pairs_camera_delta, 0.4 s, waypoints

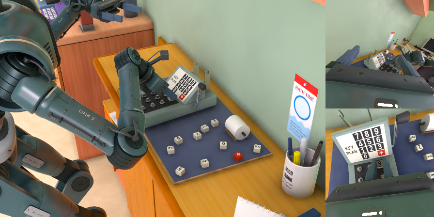R 26 -46 1320, 62 45 64, 45 47 -76, 18. L -115 -322 1393, 88 29 -38, -48 43 -76, 110. Base. Camera 1524, -4 -84 -55

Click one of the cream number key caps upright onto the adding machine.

R: rotation rx=-0.3 ry=-0.3 rz=-0.3 grip=-7 | L: position x=+0 y=+0 z=+0 | base forward=+0 left=+0 turn_left=+0.0
